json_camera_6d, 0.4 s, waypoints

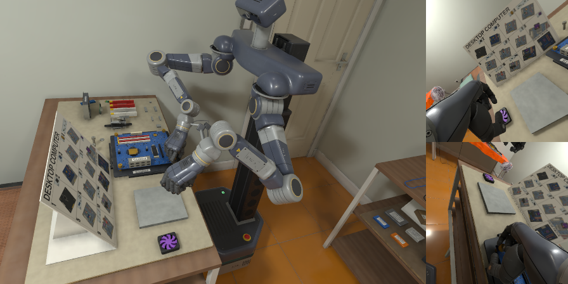R -160 81 1160, -14 80 58, -41 49 -77, 9, tips 19 30 107, 18 65 108, 7 44 74, -10 41 66, -21 39 59. L -110 150 826, -14 80 58, 93 -10 36, 10, tips 18 -29 107, 17 -64 108, 6 -44 74, -10 -40 66, -22 -39 59. Base. Camera 797, 14 -80 -58
{"right": {"position": [-0.160, 0.081, 1.160], "rotation": [0.901, 0.345, -0.265, -0.413, 0.485, -0.771], "gripper": 0.009, "thumb": [0.019, 0.030, 0.107], "index": [0.018, 0.065, 0.108], "middle": [0.007, 0.044, 0.074], "ring": [-0.010, 0.041, 0.066], "little": [-0.021, 0.039, 0.059]}, "left": {"position": [-0.110, 0.150, 0.826], "rotation": [-0.352, -0.590, 0.727, 0.926, -0.103, 0.364], "gripper": 0.010, "thumb": [0.018, -0.029, 0.107], "index": [0.017, -0.064, 0.108], "middle": [0.006, -0.044, 0.074], "ring": [-0.010, -0.040, 0.066], "little": [-0.022, -0.039, 0.059]}, "base": [0.000, 0.000, 0.000]}

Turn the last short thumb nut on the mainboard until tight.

{"right": {"position": [-0.187, 0.078, 1.157], "rotation": [0.899, 0.345, -0.270, -0.414, 0.467, -0.782], "gripper": 0.009, "thumb": [0.018, 0.030, 0.107], "index": [0.017, 0.064, 0.108], "middle": [0.007, 0.044, 0.074], "ring": [-0.010, 0.041, 0.065], "little": [-0.021, 0.039, 0.059]}, "left": {"position": [-0.112, 0.148, 0.827], "rotation": [-0.352, -0.588, 0.729, 0.926, -0.103, 0.364], "gripper": 0.010, "thumb": [0.018, -0.029, 0.107], "index": [0.017, -0.064, 0.108], "middle": [0.006, -0.044, 0.074], "ring": [-0.010, -0.041, 0.065], "little": [-0.021, -0.039, 0.059]}, "base": [0.000, 0.000, -0.001]}
